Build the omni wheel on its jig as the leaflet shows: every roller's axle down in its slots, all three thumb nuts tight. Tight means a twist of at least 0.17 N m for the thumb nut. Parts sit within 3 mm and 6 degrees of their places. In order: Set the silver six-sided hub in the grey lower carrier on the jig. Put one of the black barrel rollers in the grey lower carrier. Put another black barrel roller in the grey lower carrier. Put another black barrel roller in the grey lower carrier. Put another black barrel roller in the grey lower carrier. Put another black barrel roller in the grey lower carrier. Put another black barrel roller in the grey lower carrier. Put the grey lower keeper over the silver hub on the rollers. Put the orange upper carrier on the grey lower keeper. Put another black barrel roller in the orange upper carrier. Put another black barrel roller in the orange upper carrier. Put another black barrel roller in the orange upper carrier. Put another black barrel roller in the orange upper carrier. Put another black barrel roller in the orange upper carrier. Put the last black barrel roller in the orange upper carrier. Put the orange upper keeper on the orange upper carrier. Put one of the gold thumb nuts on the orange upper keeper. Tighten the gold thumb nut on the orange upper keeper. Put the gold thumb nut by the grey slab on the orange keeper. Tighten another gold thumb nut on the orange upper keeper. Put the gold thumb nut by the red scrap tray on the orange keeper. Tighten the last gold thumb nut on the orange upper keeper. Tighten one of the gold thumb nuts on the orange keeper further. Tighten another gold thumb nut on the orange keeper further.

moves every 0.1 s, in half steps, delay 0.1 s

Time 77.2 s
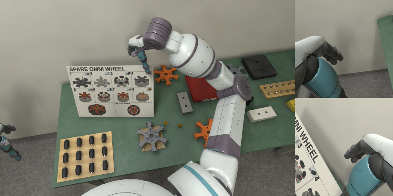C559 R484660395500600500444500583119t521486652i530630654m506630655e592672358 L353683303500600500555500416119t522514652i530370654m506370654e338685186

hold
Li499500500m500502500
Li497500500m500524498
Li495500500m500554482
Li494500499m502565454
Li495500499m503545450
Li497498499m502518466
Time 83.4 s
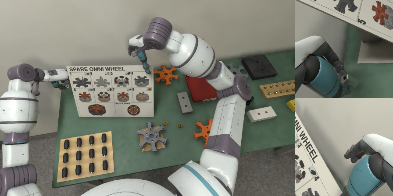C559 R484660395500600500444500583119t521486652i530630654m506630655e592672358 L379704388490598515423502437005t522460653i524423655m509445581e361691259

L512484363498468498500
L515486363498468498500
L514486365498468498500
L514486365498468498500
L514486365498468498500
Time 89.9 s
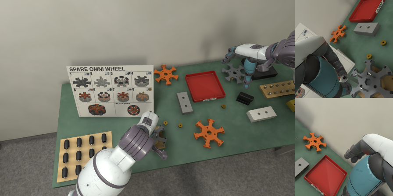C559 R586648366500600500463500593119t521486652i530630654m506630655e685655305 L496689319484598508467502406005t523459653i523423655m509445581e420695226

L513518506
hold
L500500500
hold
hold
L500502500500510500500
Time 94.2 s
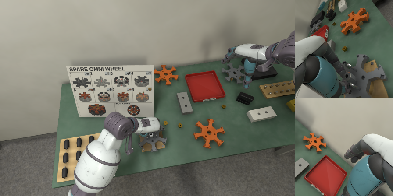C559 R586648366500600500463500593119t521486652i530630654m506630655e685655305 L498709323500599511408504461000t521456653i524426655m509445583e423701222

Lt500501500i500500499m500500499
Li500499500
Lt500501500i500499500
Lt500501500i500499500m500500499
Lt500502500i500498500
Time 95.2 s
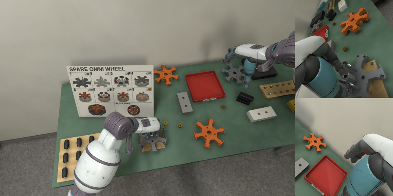C559 R586648366500600500463500593119t521486652i530630654m506630655e685655305 L498709323500599511408504461012t521464653i523419655m509445585e423701222

Lm500500503
Lm499500503
hold
Lm500500502
hold
Lm500501501
L500494500m500501501
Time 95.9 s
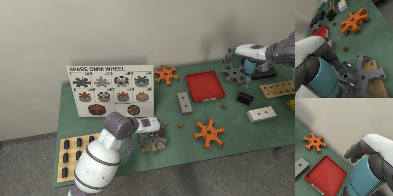C559 R586648366500600500463500593119t521486652i530630654m506630655e685655305 L498709323500599511408504461015t521466653i523417655m509444591e423701222

L500476500m500501501
L493454497t500504500i499497500m500501501
L476438491498504500500
L449436483496508501500i500497500m500500501
L415458474494510501500
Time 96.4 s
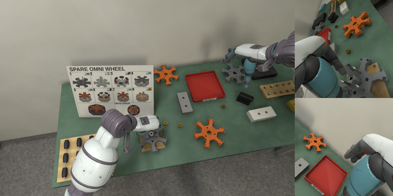C559 R586648366500600500463500593119t521486652i530630654m506630655e685655305 L496701323499599511408504462018t521469653i523415655m509446592e421698224

L392482468494512501500i500499500
L381496463494512501500
L381500461494512501500
L381502463492512501500e466472448
L383506465492512501500
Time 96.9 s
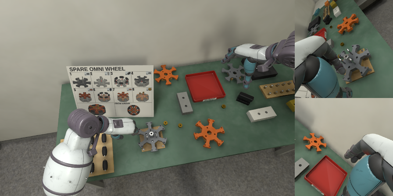C559 R586648366500600500463500593119t521486652i530630654m506630655e686655305 L469695314500600507404502471020t521470653i523414655m509445593e412691213

L383514465492512501500
L394532467492510501500
L419558476494508501500
L447572486496506503500
L473564492496504503500
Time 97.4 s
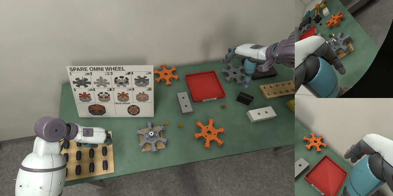C559 R586648366500600500463500593119t521486652i530630654m506630655e686655305 L440703305501600502402501481020t521470653i523414655m509445593e407688200

L490544498
L498520500
L500506500
hold
hold
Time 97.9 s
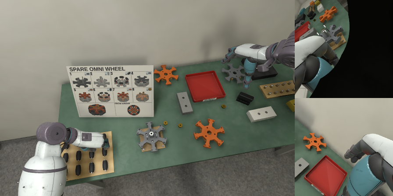C559 R586648366500600500463500593119t521486652i530630654m506630655e685655305 L438711304500600500402500483020t521470653i523414655m509445593e407690199

Le493488497
Le484468490
Le478454487
Le478448487
Le480450487
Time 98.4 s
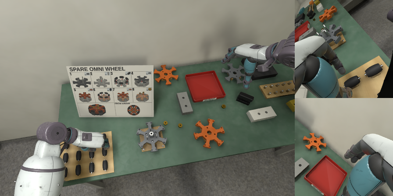C559 R586648366500600500463500593119t521486652i530630654m506630655e685655305 L438711304499600500402499483020t521470653i523414655m509445593e404684198

Le480450489
Le482452491
Le485452492
L500498500e487452494
Le489456494
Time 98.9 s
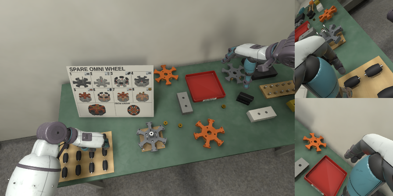C559 R586648366500600500463500593119t521486652i530630654m506630655e685655305 L438711304499600500402499483020t521470653i523414655m509445593e400671195

Le489456496
Le491458497
Le491456497
Le494460499
hold
